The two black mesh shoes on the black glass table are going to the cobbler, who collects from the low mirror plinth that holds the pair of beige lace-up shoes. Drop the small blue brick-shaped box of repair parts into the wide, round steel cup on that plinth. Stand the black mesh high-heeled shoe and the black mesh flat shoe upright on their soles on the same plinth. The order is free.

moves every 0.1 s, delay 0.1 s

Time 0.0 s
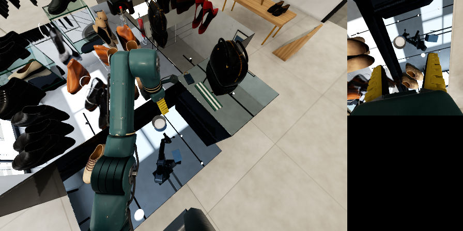C569 R479618314500600500560500420092e460583245

hold
B500505500
B500518500
B500532500
B500539500
B500534500
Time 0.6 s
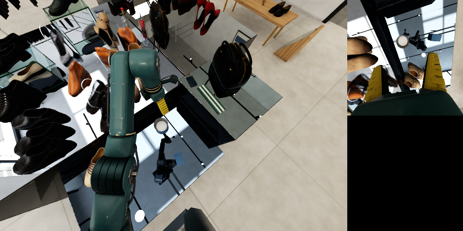C569 R479618314500600500560500420092e460583245

hold
hold
hold
hold
hold
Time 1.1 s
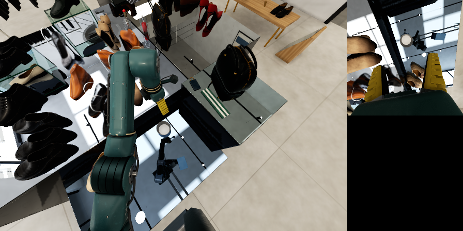C569 R479618314500600500560500420092e460583245

hold
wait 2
R500503500
R500509500e500509500
R500516500e500517500
R500522500e500522500
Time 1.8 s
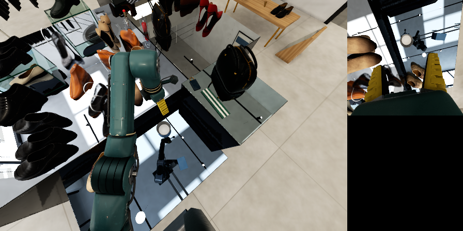C569 R479619314500600500560500420092e460585245

R500525500e500523499
R500525499e500523499
R500522500e500522500
R500521500e500521500
R500521500e500520500
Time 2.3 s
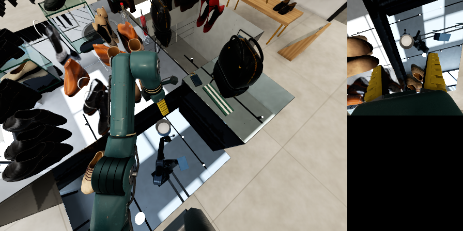C569 R479620314500600500560500420092e460585245

R500520500e500519500
R500518500e500519500
R500517500e500519500
R500513500e500517501
hold
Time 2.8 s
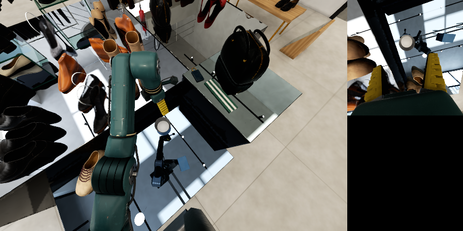C569 R479620314500600500560500420092e460585245

hold
hold
hold
hold
R504513496498496501500
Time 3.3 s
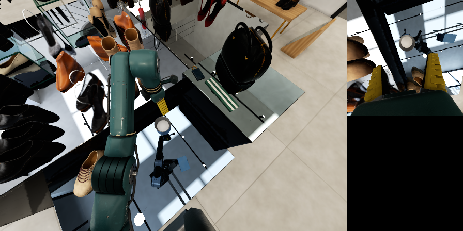C569 R479619314500600500560500420092e460584245

R508526492496491501500e503512497
R511535487494487502500
R512537485492485503500
R513536485491485503500
R512534484491484502500
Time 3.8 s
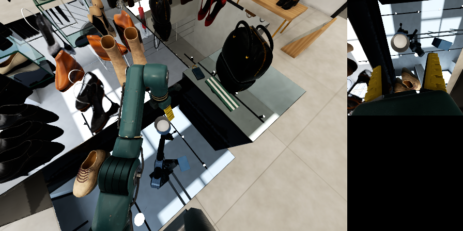C569 R485635307497599487577494437092e462588245

R512531482491484502500
R512530480490485503500
R512528479490486503500e504505502
R512527478490486503500e503504501
R512526477490485503500
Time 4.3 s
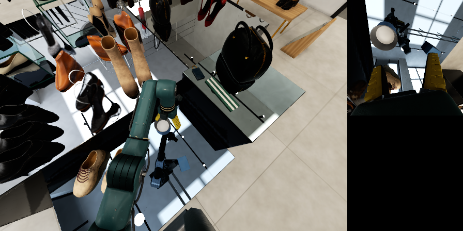C569 R491652296497595469592490462092e464593245

R512525477489485502500
R513523476489486502500
R513523475489486502500
R513522474489486502500
R512521473489486502500
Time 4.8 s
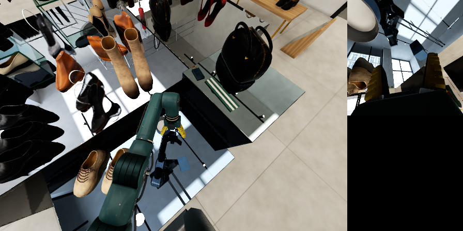C569 R498665283504586450599490491092e466598246

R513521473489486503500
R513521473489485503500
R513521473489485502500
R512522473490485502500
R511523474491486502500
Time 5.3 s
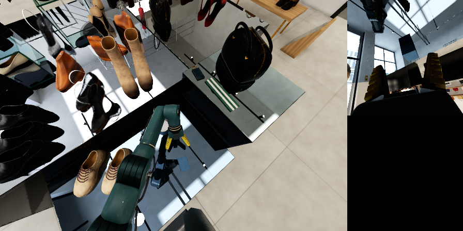C569 R505676268515575436598497520092e466603244

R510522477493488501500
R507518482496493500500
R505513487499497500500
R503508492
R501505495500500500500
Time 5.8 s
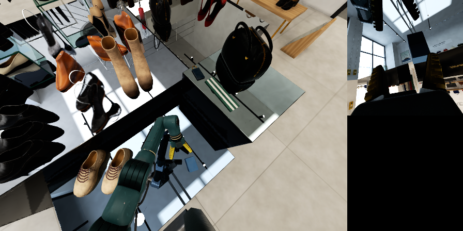C569 R509685259522571433595500531092e466607240

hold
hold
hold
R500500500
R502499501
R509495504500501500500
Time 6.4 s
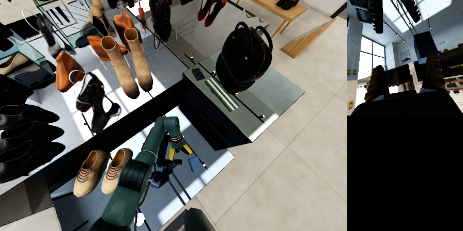C569 R509685258522571433595500531092e466608240

R517490508500502499500
R528488509500502499500
R535489506500502499500
R533499499500501500500
R524508492500499501500
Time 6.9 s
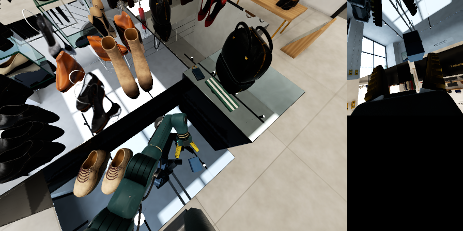C569 R522681262520571432596499528092e474605247

R513512489
R506510490
R502507494
R500505496
hold
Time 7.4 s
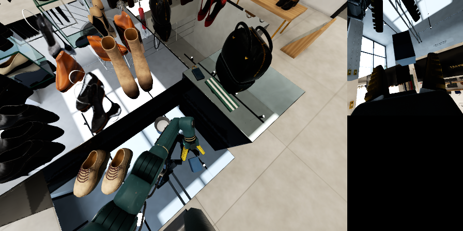C569 R527685257520571432596500529092e476607246

hold
R500500500
Re494518489
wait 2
R502505496e499505496
R504510492
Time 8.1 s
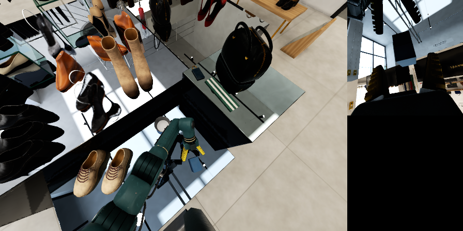C569 R528686256520571432596500529092e476607246

R505512488
R506512489
R505512490
R504510491
R502506494
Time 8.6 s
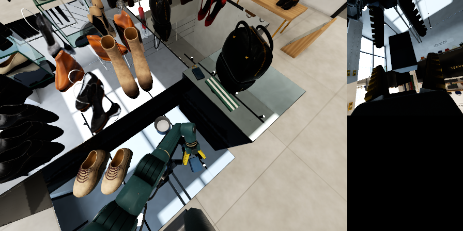C569 R530692250520571432596500529092e478609244

hold
hold
R500500501500499499460
R500500501500499499460
R500500500500500500460
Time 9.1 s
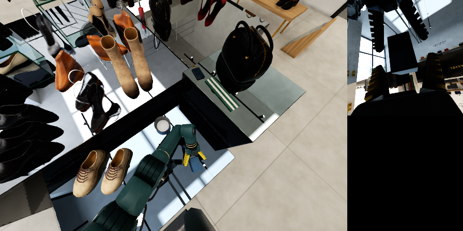C569 R530693250521570432595500530086e477610244

R501500500500500500463
hold
hold
hold
hold
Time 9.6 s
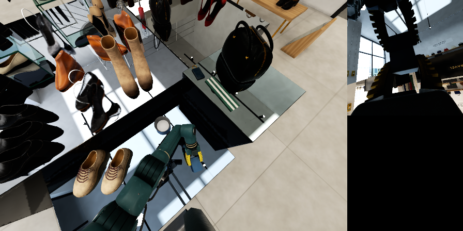C569 R530693250521570432595500530053e478610244

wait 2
R500489500501500500500e495503491
R500479501502500500500e491504483
R498473504507500502500
R495471510512501504500
R490468516516501505500
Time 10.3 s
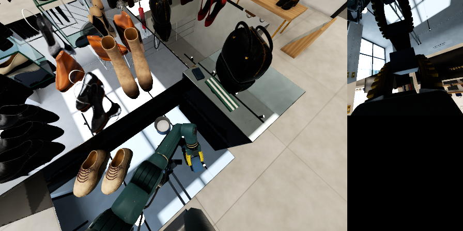C569 R530684251520576439595499530053e473610235

R486468521517501505500
R481469524517501506500
R477471527517500506500
R475474528517500506500
R473477528517500506500
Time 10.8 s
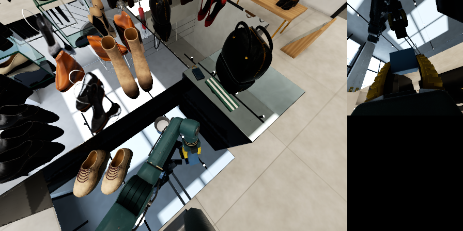C569 R520668264512593466596498529053e466605225

R472479529517500506500
R471482529517500506500
R471485529517500506500
R472488528518499506500
R472492528518499506500
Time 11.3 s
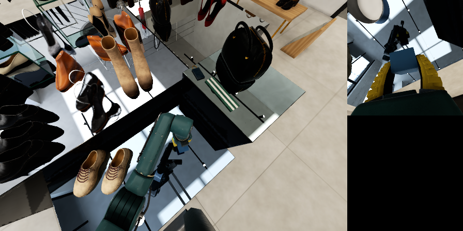C569 R505657279502600498596498529053e461603218

R472495527518500506500
R474498526518500506500
R475501525518499506500
R477505524518499506500
R478509523518500506500
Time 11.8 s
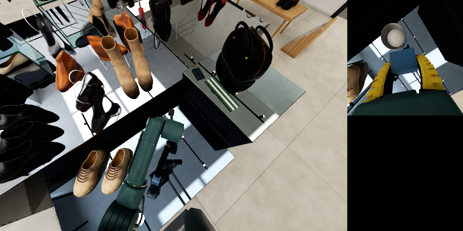C569 R491655293492595530595498530053e458605210

R480513522518500506500
R482517521518500506500
R485520520517500506500
R487522518516501505500
R490519514512501504500
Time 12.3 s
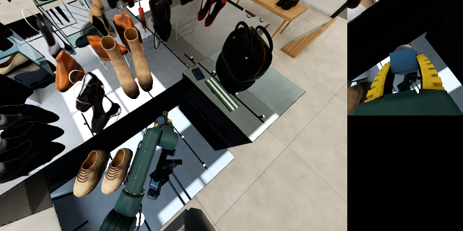C569 R482664304483580558595499530053e456609204

R493515509508501503500
R496511506505500502500
R498507503503500501500
R500503502502500501500
hold
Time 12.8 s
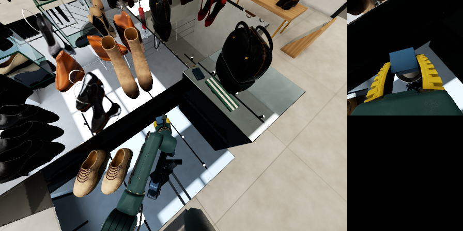C569 R479669308480571567596499529053e456611204

R500500500
hold
R500501500
R500508500
R501516500
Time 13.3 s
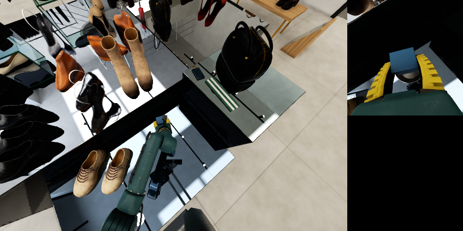C569 R479671308480571568596499529053e456612204

R501521500500501500500
R501522500
R500521500
R501518500500500499512
R501511500e500508501
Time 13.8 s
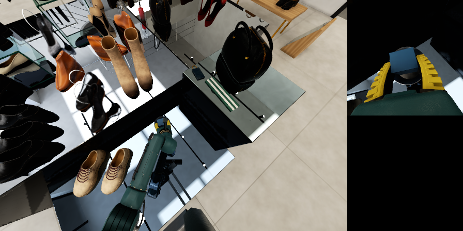C569 R479682309480571568596499529056e457615207

hold
hold
hold
hold
hold
R502488493499500501500
